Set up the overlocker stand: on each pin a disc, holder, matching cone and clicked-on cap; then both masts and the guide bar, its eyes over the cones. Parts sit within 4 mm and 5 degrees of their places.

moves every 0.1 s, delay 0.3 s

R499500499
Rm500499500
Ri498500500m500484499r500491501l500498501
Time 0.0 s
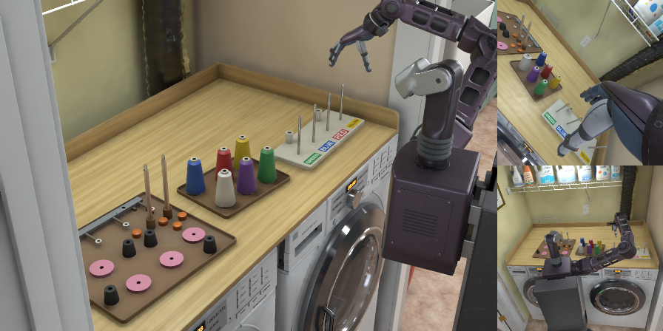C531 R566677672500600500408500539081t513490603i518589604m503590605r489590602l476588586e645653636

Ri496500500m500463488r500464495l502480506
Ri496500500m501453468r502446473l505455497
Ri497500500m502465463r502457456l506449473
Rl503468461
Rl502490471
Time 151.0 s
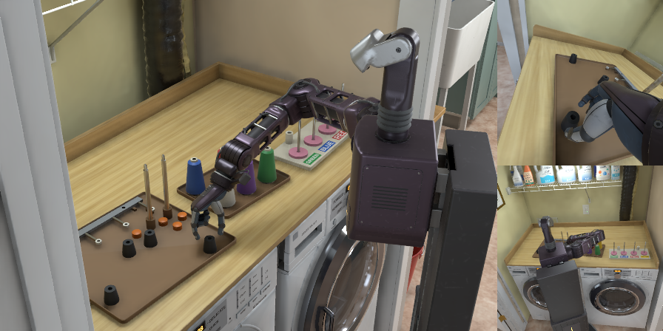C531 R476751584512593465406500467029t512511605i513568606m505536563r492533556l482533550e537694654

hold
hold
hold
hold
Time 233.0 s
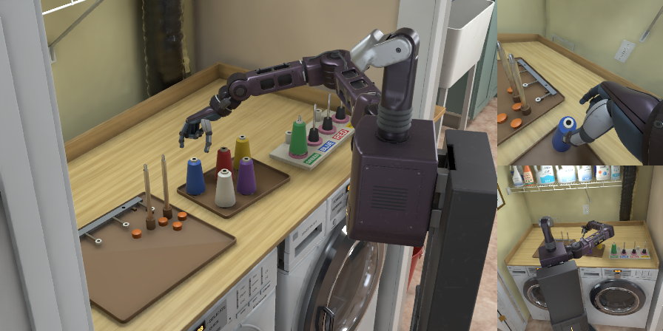C531 R463726651486590460405499532039t513504605i513575605m506537562r492534556l483533550e558676663

hold
R502499499
hold
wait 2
R500499498
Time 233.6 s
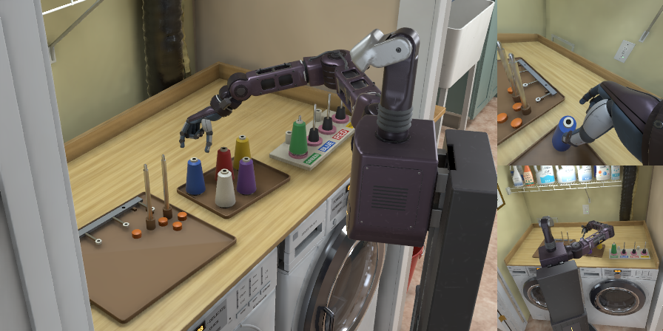C531 R463726651486590460405499532039t513504605i513575605m506537562r492534556l483533550e558676663

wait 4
R500509497501500500500
R500518495
R499526493
R499525493
R499521494
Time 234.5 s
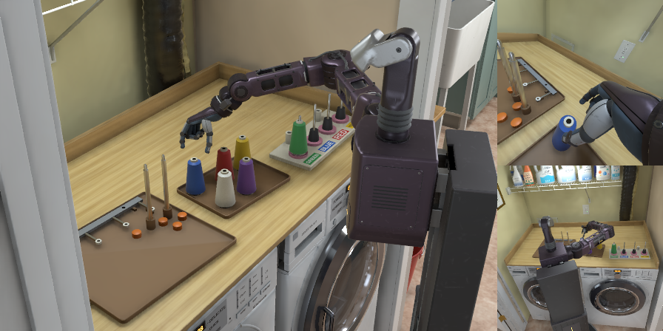C531 R463729650486591461405499531039t513504605i513575605m506537562r492534556l483533550e557676663

R499516495
hold
R500503498
hold
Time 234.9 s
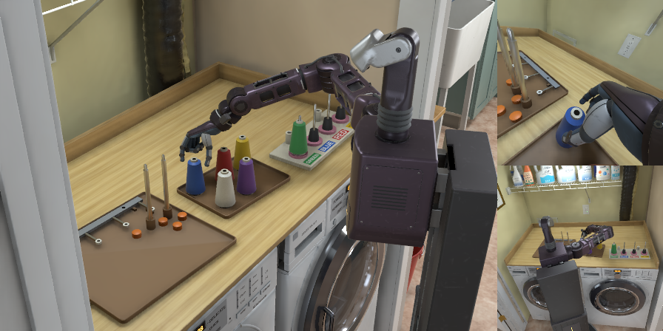C531 R463738648486591461405499532039t513504605i513575605m506537562r492534556l483533550e555679663

hold
Rt500503500i500495500
hold
Rt500503500i500495500
Rt500503500i500495500
Rt500503500i500495500
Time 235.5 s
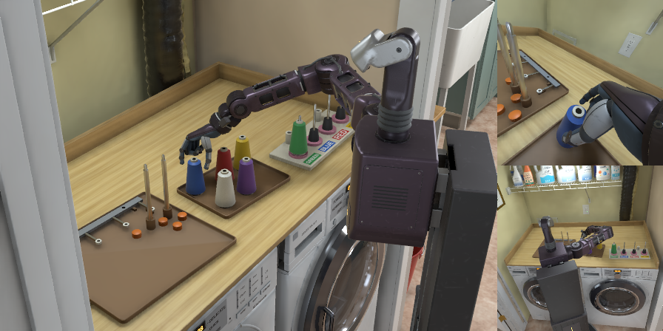C531 R462738648485591461405498532037t513505605i513572605m506537561r492534556l483533550e555679662

Rt500503500i500495500
Rt500503500i500495500
Rt500504500i500495500
Rt500504500i500495500
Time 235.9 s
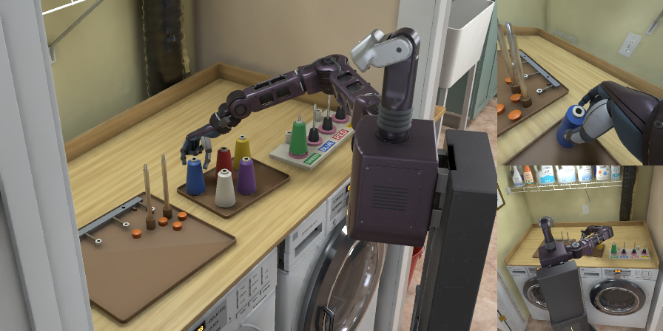C531 R462738648485591461405498532030t513508605i513566605m506537561r492534556l483533550e555679662

Rt500504500i500501500
Rt499505500i500501500
hold
Rt500503500i501496500
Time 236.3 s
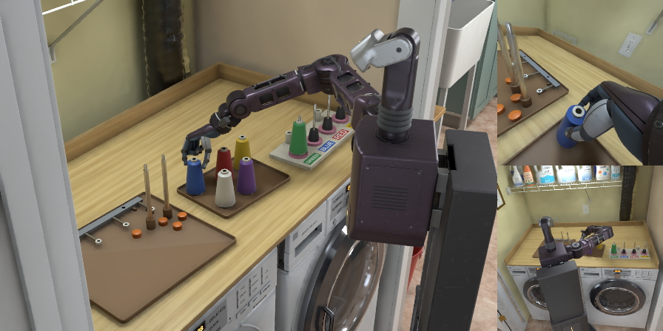C531 R462738648485591461405498532025t513512605i512562605m506537561r492534556l483533550e555679662

Rt500508499i501490499m499500500r500500498l500500499
Rt501514497i502485497m500500497l500500498
Rt501516496i501485496r500500497
R501496498t501517496i501484496l500500498
R501489498t501514497i501486497m500500497r500500498l501500498
R501476499500501500500t500509499i501491499r500500498
R502462500500503501500t500507499i501492499m500500497r500500498l500500498
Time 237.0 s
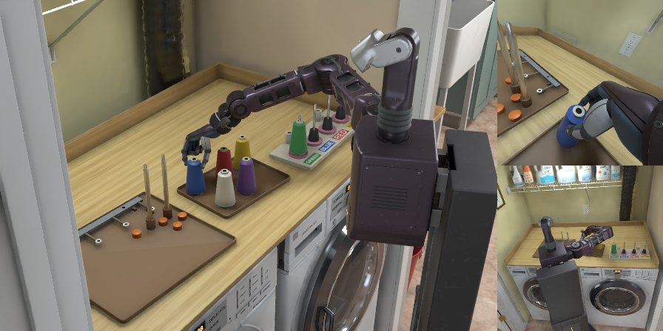C531 R462738648485591461405498532021t513516604i513561605m506537559r492534553l482533548e555679662

R507450503500506500500t500508499m500500498r500500498l500500498
R513444506500509500500t501510498i502489498m500500498r500500498
R522445513500512500500t501512498i502488497m500501498r500500498l500501498
R531450520500514500500t501514498i502486497
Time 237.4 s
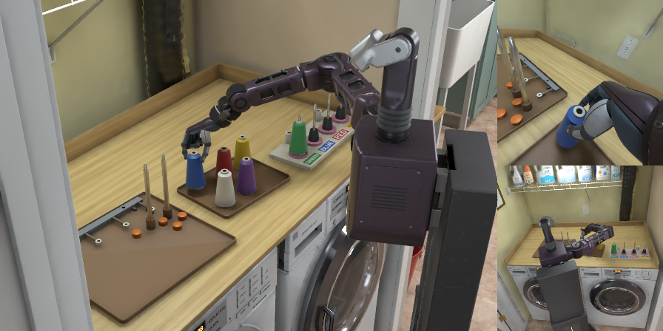C531 R462731649485591461406498533021t513515605i512561606m505537556r492534551l483533546e557677663

R540460527500514500500t501515497i501485496r499501498
R546470531500513500500t501517496i501484496m500500499l500501499
R549480534500511500500
R551487535500510499500r500501499
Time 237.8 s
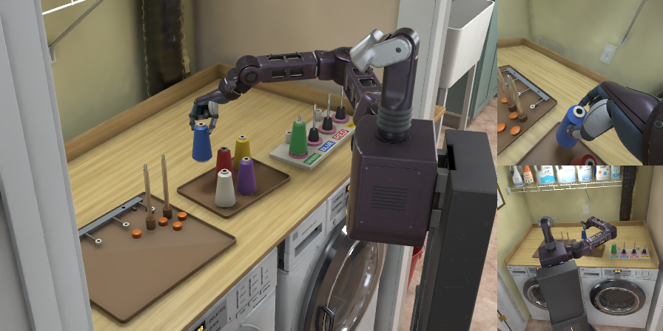C531 R471709655478591464412498548021t512516605i513561605m505538553r492534549l482534544e571675665

R552492536500510499500
R551494536500513500500e539519491
R552494537500517500500e538522489
R551494535500520500500
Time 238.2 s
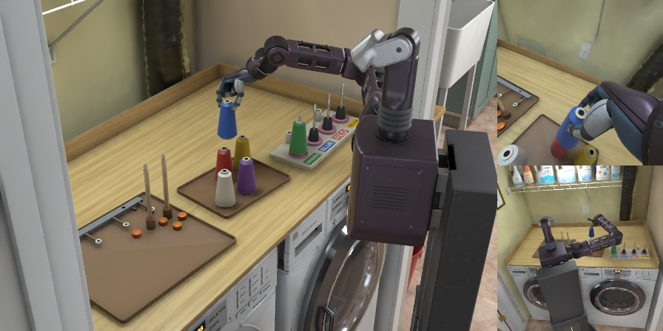C531 R487702667474591467420498560019t512517604i512560605m506538553r491535548l482535543e583678664

R551494535500520499500
R551494535500519499500e532502487
R551494536500517499500e533493486
R551494535500515499500e533486485
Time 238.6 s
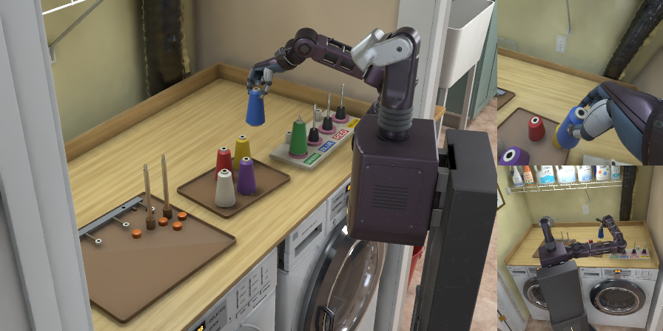C531 R508700683466590474436498577019t512517604i512560605m506538553r492535547l482535543e601687659

R551493535501515500500e529488485
R552493535500517500500e525488486
R548493533501517500500e520489488
R544495529500516499500
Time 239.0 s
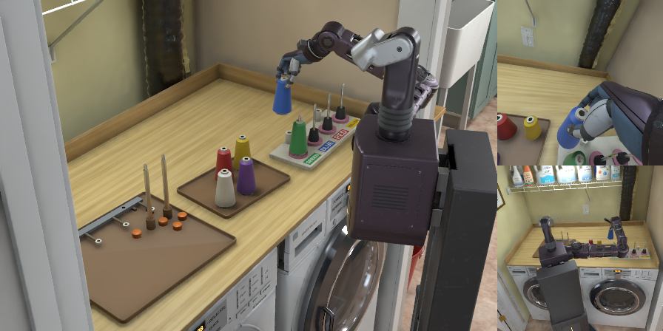C531 R528698697462591481454499589018t512518604i512559605m506538553r492535547l482535543e613684654

R533501522500513499500
R520509513500509499500
R509512506501506500500
R502508501i502485496r500501499
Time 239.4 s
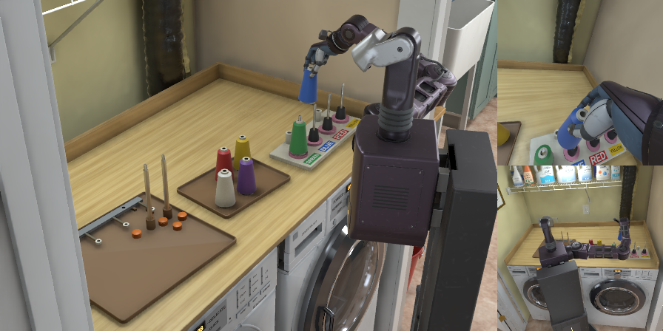C531 R546696709459591490473499596018t512518604i512559605m506538553r492535547l482535543e619681650

hold
R498500498
hold
hold
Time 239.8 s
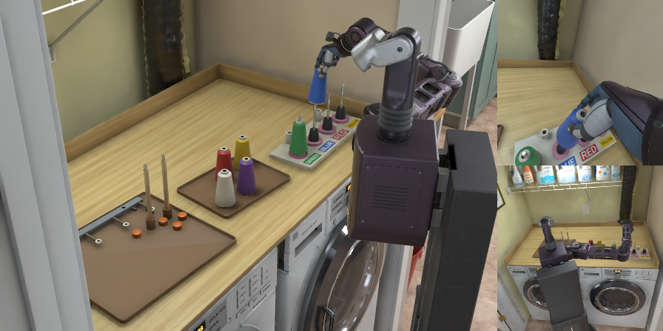C531 R550699712458591493481498598017t512518604i512559605m506538553r492536547l482535543e621681649

hold
hold
hold
hold
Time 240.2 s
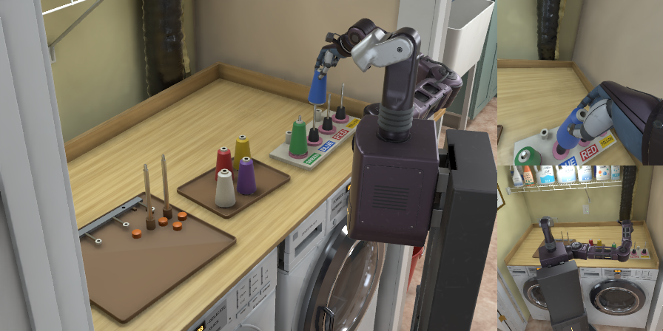C531 R550700712458591493480498598017t512518604i512559605m506538553r492536547l482535543e621681649

R496500498501500497500
R492500498502500495500
R490501497503500493500
R491501497503500494500
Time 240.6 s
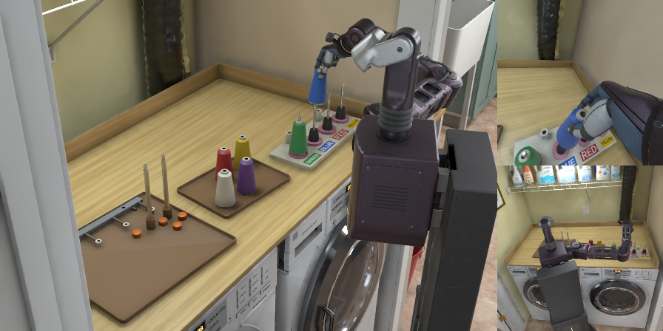C531 R550700712458591493480498598017t512518604i512559605m506538553r492536547l482535543e621681649

R494501498502500496500
R497499498
R499499499500500499500
hold
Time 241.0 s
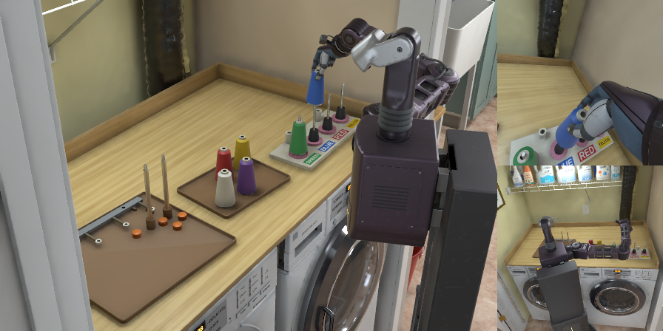C531 R547700712465594496480497598017t512518604i512559605m506538553r492536547l482535543e619680650

hold
hold
hold
hold
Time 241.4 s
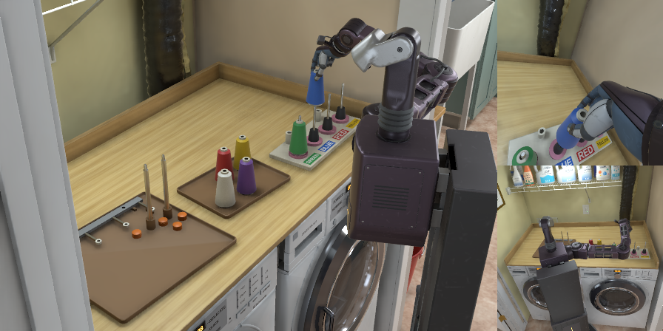C531 R547700712467594496480497598017t512518604i512559605m506538553r492536547l482535543e618679650

hold
hold
hold
R500501499
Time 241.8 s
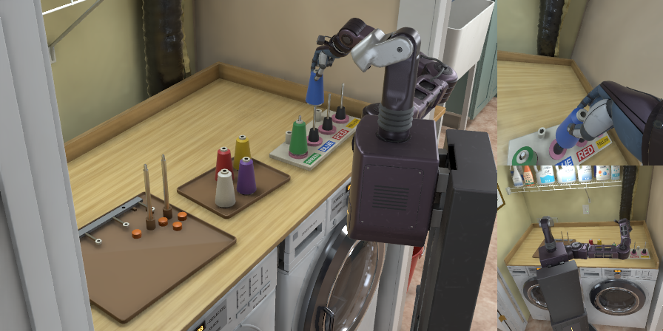C531 R547700712467594496480497598017t512518604i512559605m506538553r492536547l482535543e618679650

R500504499
R500508499
R499512498
R498515498500500499500
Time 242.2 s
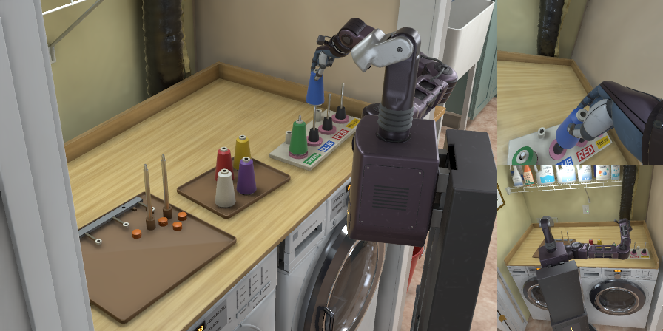C531 R547701712467594496480497598017t512518604i512559605m506538553r492536547l482535543e619679650

R498521498
R498528499
R499533499
R500536499e502508498
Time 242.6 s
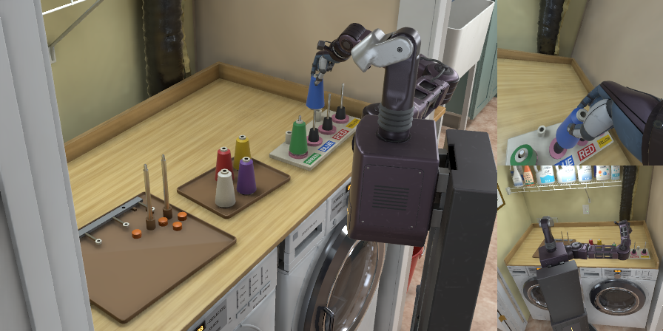C531 R547706712467594497480497598017t512518604i512559605m506538553r492536547l482535543e619680650

R500536498e502510498
R499535498
R498529499
R499523499
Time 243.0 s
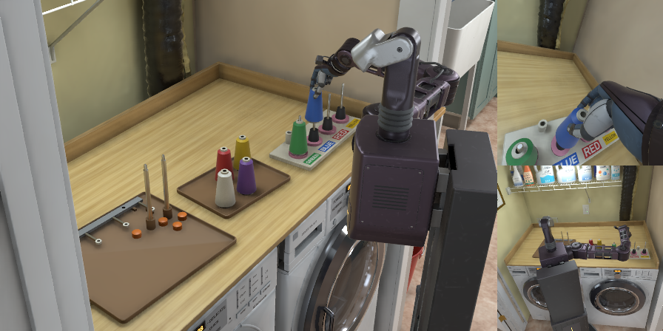C531 R547718712467594497480497598017t512518604i512559605m506538553r492536547l482535543e620683649

R499517499
R499512498
R499506499
hold
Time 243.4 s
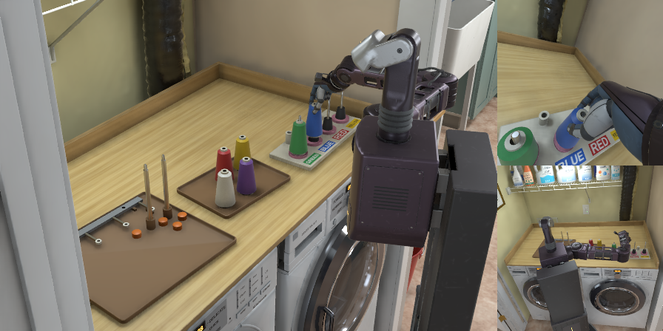C531 R547729712467594496480497598017t512518604i512559605m506538553r492536547l482535543e620684649

hold
hold
hold
hold
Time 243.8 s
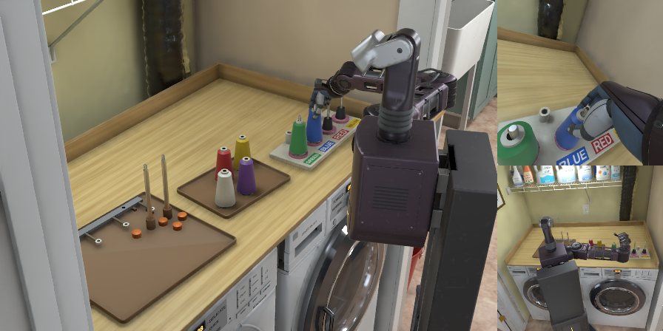C531 R547732712467594497480497598017t512518604i512559605m506538553r492536547l482535543e620684649

R498499499
R497499499
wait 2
Rt500511498i502488497
Rt500504499i501496499
Rt500499500i500501500
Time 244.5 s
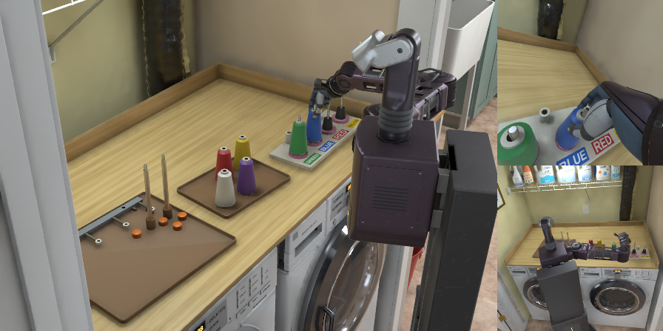C531 R547732712467594497480497598017t512518604i512559605m505538552r492536547l482535543e620684649

Rt500497500i500503500
Rt500495500i499505500
Rt500486500i500515500m500499505r500499503l500499501
Rt500489500i500513500l500498505
Ri501508500m500499509r500498506l500499504
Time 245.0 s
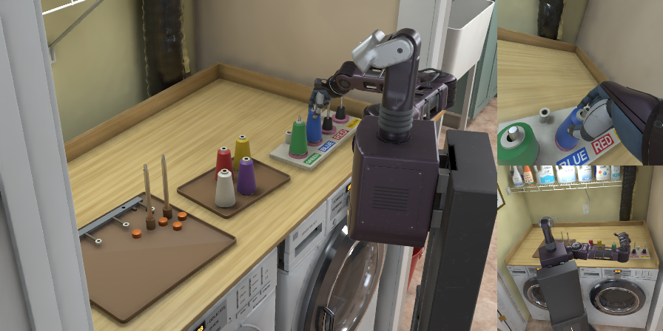C531 R547732712467594497480497598021t512516604i512562605m505538552r492536547l482535543e620684649

Rm500500507r500499503
Rm500500506l500500501
R497499498m500501507r500500502l500500501
R497489498m499501507
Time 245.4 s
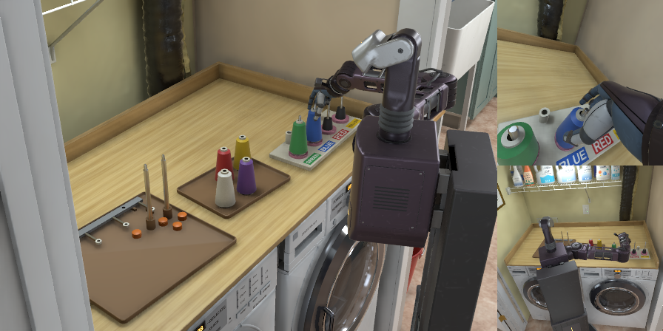C531 R547731712467594497480497598038t512505604i512574605m505536559r492534551l482533547e620684649

R495479497500499500500l500500501
R486471491500496500500m500501503r500500502l500500501
R476470483500493500500m500500498
R465470474499488500500m500499496l501499502e489497508
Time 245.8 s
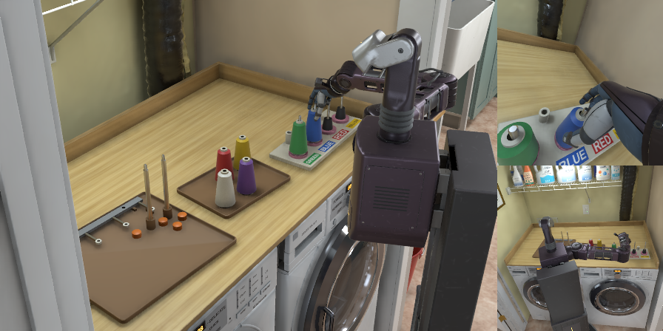C531 R547729712467594497480497598039t512504604i513574605m505537566r492534553l482533548e620684649

R458473469498485501500m500499495e484499511
R452480465498483502500e482499512
R450491463498483502500e479499513
R450504463498482502500
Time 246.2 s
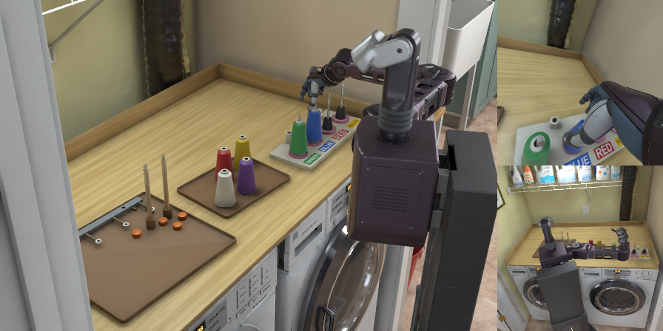C531 R540720707467594494473497596039t512504604i513574605m505537565r492534555l482533549e618682650

R451515463499481502500
R453523464498481502500
R453524465498481502500
R451520465498482502500
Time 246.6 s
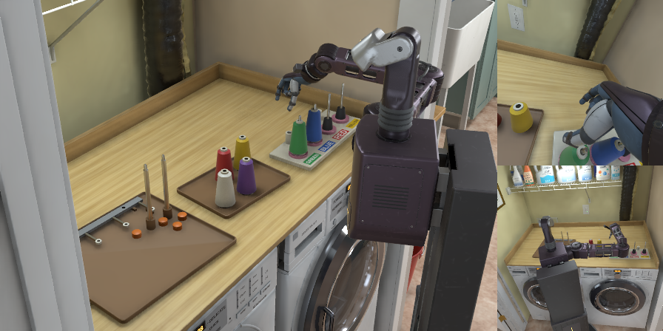C531 R522715693468593484452498588039t512504604i513574605m505536562r492534555l482532550e610682655

R450515464499483502500
R450509464499484502500
R452504467498484502500
R461501473498487502500
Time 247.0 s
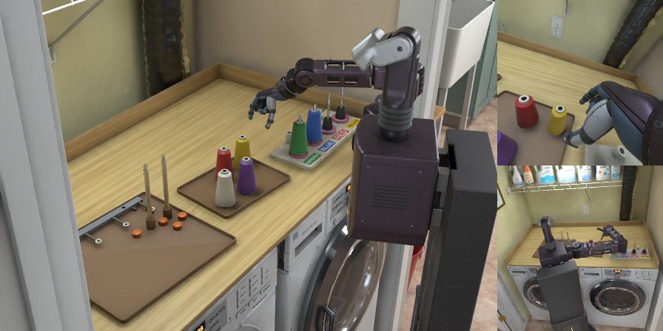C531 R504724680471592474432499573039t512504604i513574605m505536562r492534555l482532550e599680660

R472500481499491501500
R486499489
R494499495
R500499498
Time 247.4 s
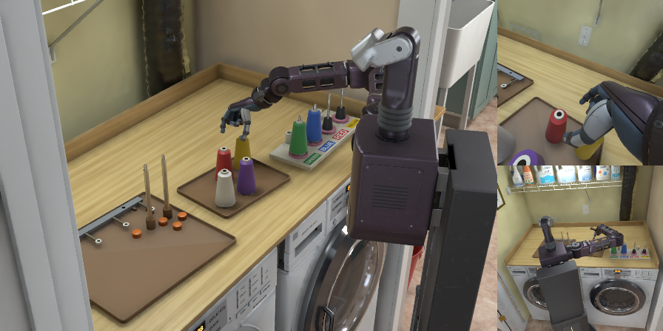C531 R485726667475591466418499557039t512504604i513574605m505536562r492534555l482532550e582679664

hold
hold
hold
hold
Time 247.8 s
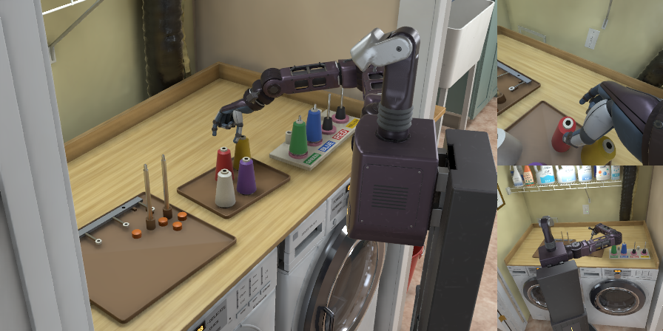C531 R483726665476591465417499555039t512504604i513574605m505536562r492534555l482532550e580679664

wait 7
R500509497
R500518495
R499526493
R498526493
R498522494
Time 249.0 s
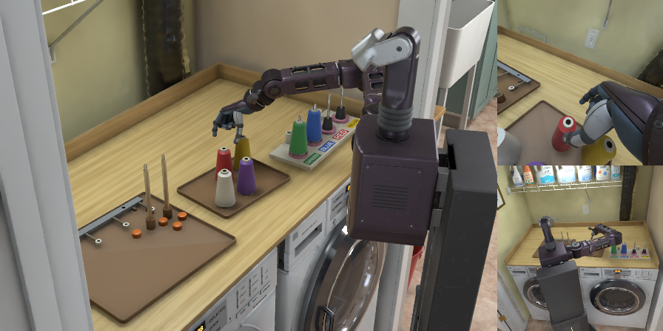C531 R483729665476591466417499555039t512504604i513574605m505536562r492534555l482532550e580679664

R498516496
R499508497
hold
hold
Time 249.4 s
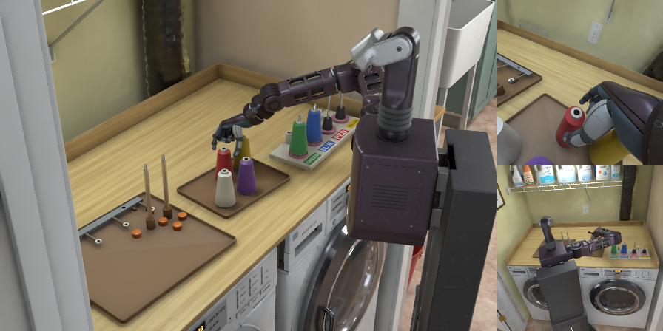C531 R483737663476591465417499555039t512504604i513574605m505536562r492534555l482532550e578680665

hold
hold
Rt500506500i500495500
hold
Ri500495500
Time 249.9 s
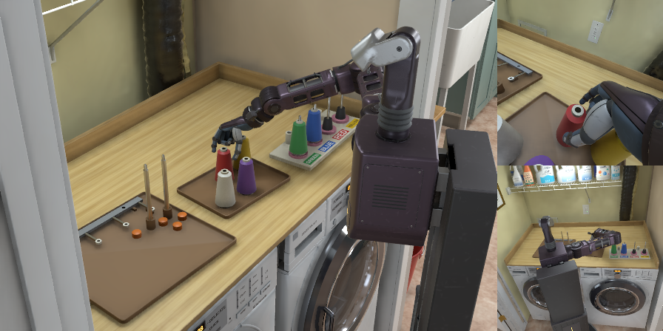C531 R482738663476591466417499555039t512504604i513574605m505536562r492534555l482532550e577680665

Rt500504500i500495500
Rt500504500i500495500
Rt500504500i500495500
Rt500504500i500495500
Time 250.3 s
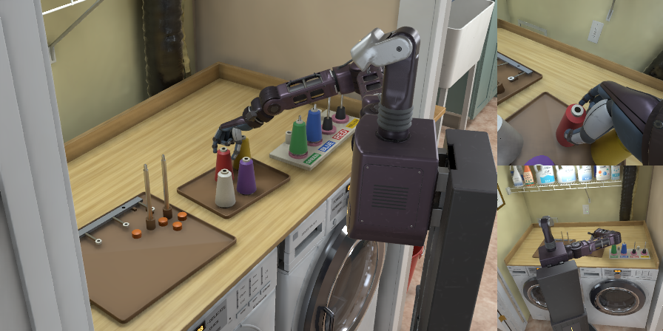C531 R482738663476591466417499555031t512509604i513569605m505536562r492534555l482532550e577680665

Rt500504500i500495500
Rt500504500i500495500
Rt500500501i500499500
Rt501505500i501494499m500500499l500501499
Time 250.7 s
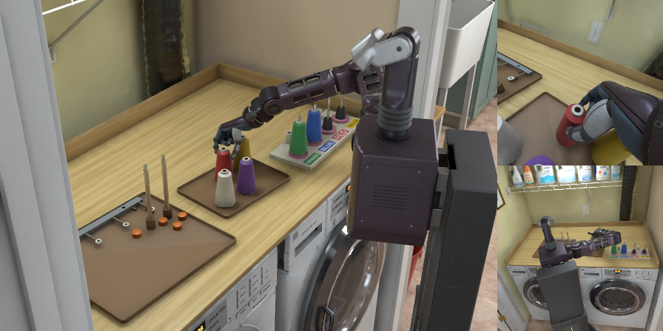C531 R482738663476591466417499555023t512514604i513563605m505536562r492534555l482532550e577680665

Rt501511498i501488497m500500497r500500498l500500498
Rt501515497i501485497l501500498
Rm500500497r500500497l501500498
R500496498t501516497i502485497m500500497l501500498
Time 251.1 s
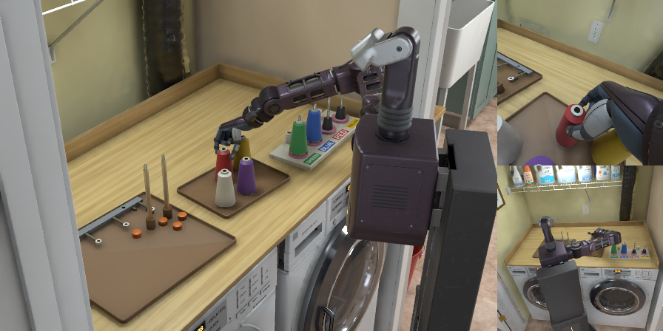C531 R482738663476591466417499555022t512515605i513562605m505536562r492534555l482533550e577680665

R500489498r500500498l500500498
R500477499500501500500m500500497r500500498l500500498
R501463500500504500500i502485496r500500498l500500498
R505451502500508500500
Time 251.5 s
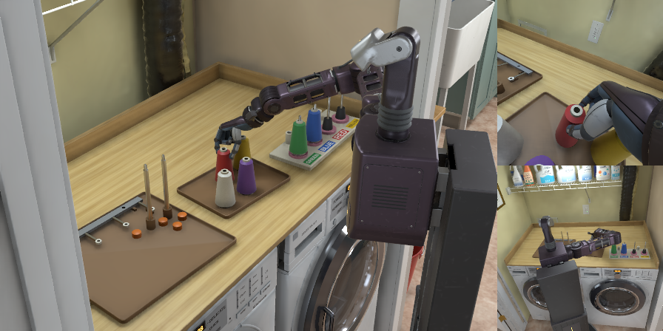C531 R482737663476591466417499555020t512516604i512561605m505536557r492534552l483533547e578680665

R511444506501513500500m500500498r500500498l500501498
R518442512501516500500
R526446519500519500500
R534456526500520500500m500501499r499501499l500501499
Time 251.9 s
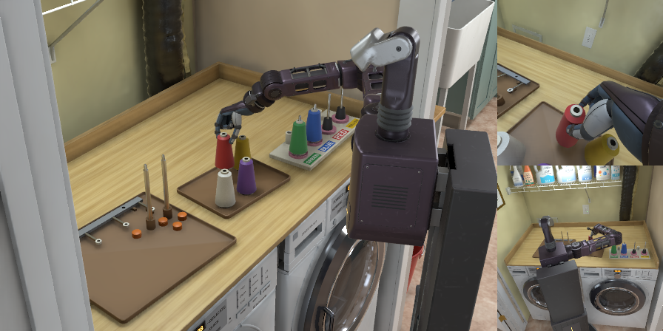C531 R484721664473591468422499563020t512516605i512560605m505536555r492533550l482533545e582679664

R540465532500520500500
R544475535500517500500
R546484537500514500500
R548489538500511500500r500501499l500501499e528516489
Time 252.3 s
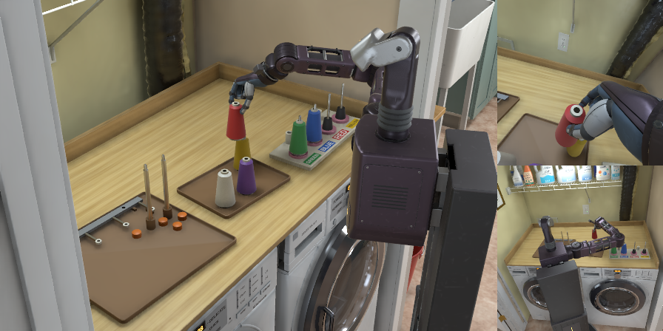C531 R495704674465591476440498580020t512516605i512560605m505537553r491534548l482534543e591678663

R548491539500510500500e524518490
R547493539500510500500e522514490
R547493540500510499500e524500489
R548494539500510499500e521496490
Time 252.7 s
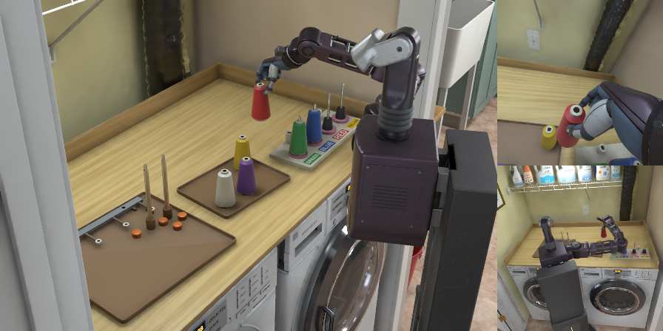C531 R513699689462590482454498589020t512516605i512560605m505537553r491535547l482535543e602683659

R548493539501510499500e520492490
R548493539501511500500e517492491
R547494539501513500500e512496493
R547494539500516500500
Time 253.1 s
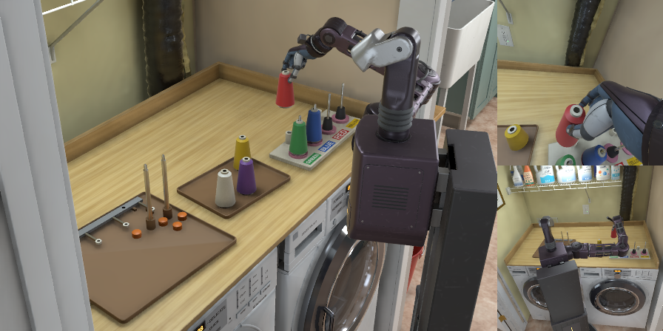C531 R531696704460591486466499594020t512516605i512560605m505537553r491535547l482535542e611682655

R547495539500519499500
R544498536500519499500
R539501532501517499500
R529507523501514500500
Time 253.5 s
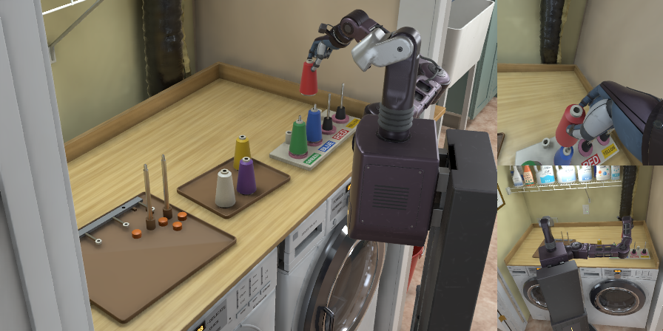C531 R549694720458591494484499599020t512516605i512560605m505537553r491535547l482535542e614681653

R517514513501511500500
R507516505
R501510501500503500500
R499503499
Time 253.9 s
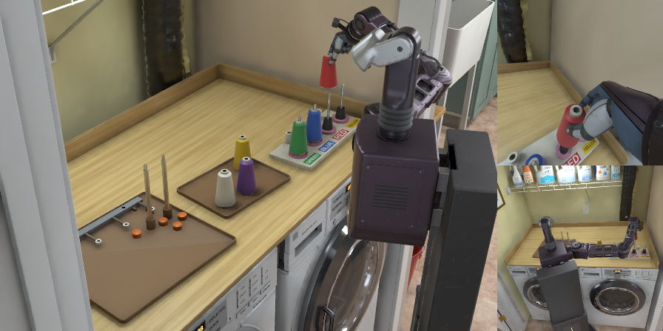C531 R561697730458591503503499600020t512516605i512560605m505537553r491535547l482535542e616680652

hold
hold
hold
hold
